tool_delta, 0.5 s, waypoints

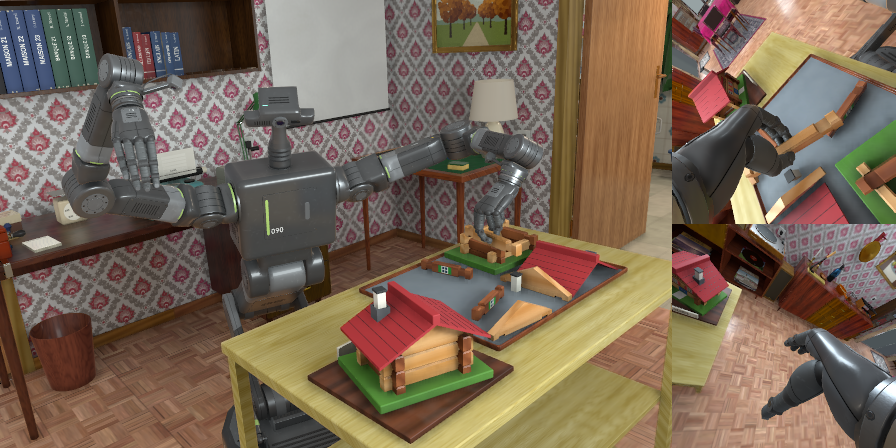R -385 237 1118, 0 100 0, 38 0 -93, 96, tips 15 -12 123, 21 106 124, 4 106 125, -13 107 122, -28 104 102. L 356 504 1383, 9 100 4, 89 -10 45, 13, tips 15 -32 124, 23 -60 125, 6 -60 125, -10 -42 56, -22 -42 51. Base. Camera 1445, -2 31 95, 100 7 0

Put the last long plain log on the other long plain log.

R500500500 L531556505500507432487t500486495i499507498m500507497r500500500l500500500 B500500500
